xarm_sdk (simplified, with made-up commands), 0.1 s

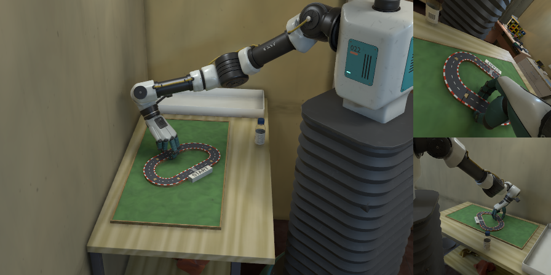R 325 -536 708, -1 0 -100, -8 100 0, 32, tips 15 24 124, 24 71 125, 6 71 125, -10 43 56, -22 42 51. Base. Camera 1141 624 1636, -55 -65 -52, -76 65 1
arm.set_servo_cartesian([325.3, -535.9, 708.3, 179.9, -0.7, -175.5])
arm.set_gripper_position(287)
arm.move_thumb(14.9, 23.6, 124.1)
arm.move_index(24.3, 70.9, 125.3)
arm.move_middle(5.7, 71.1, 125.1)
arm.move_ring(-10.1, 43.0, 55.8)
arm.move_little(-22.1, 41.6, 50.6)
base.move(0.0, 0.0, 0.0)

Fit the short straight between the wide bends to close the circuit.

arm.set_servo_cartesian([325.3, -536.2, 708.5, 180.0, -0.7, -175.5])
arm.set_gripper_position(159)
arm.move_thumb(15.9, 33.6, 122.1)
arm.move_index(23.3, 65.9, 124.3)
arm.move_middle(5.7, 67.1, 124.1)
arm.move_ring(-10.2, 43.2, 55.8)
arm.move_little(-21.8, 41.6, 50.6)
base.move(0.0, 0.1, 0.0)
